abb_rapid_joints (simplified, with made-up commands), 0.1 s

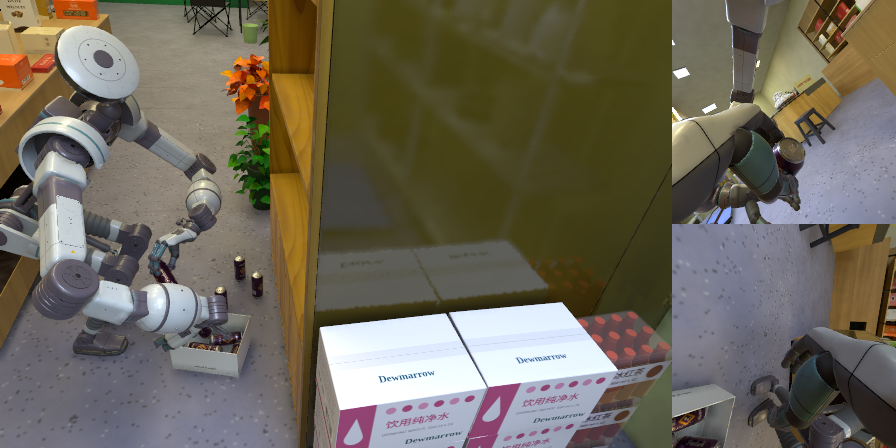R joints 92 71 -91 100 -76 90 -32, 437 -391 400, -29 69 -66, -80 -56 -23, 73, tips 22 11 153, 30 104 154, 6 105 154. L joints 80 27 -79 117 104 -39 -69, 368 -234 558, -24 -61 -76, 43 64 -64, 50, tips 22 -23 153, 29 -93 155, 6 -93 155. Torso joints 171. Base. Camera 804 -1531 1657, 11 82 -56, 99 -8 7
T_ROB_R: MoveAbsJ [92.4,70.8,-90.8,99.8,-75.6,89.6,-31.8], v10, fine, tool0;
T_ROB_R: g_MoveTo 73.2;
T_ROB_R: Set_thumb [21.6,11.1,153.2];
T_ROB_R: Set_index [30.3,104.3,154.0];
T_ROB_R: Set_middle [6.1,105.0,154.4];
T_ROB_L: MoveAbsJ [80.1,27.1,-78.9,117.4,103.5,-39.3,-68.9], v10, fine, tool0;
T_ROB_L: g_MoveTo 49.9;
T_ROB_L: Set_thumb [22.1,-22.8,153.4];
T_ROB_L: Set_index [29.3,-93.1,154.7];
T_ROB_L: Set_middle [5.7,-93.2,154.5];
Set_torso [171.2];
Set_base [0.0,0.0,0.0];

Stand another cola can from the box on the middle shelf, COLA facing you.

T_ROB_R: MoveAbsJ [92.0,70.0,-91.3,101.4,-78.7,87.5,-30.2], v100, fine, tool0;
T_ROB_R: g_MoveTo 73.4;
T_ROB_R: Set_thumb [21.7,10.7,153.2];
T_ROB_R: Set_index [30.3,104.6,154.0];
T_ROB_R: Set_middle [6.2,105.1,154.3];
T_ROB_L: MoveAbsJ [85.7,32.5,-81.1,128.8,88.3,-34.6,-52.8], v500, fine, tool0;
T_ROB_L: g_MoveTo 35.1;
T_ROB_L: Set_thumb [22.1,-53.8,145.4];
T_ROB_L: Set_index [29.0,-73.0,150.6];
T_ROB_L: Set_middle [6.4,-81.6,151.4];
Set_base [0.0,-0.1,0.0];
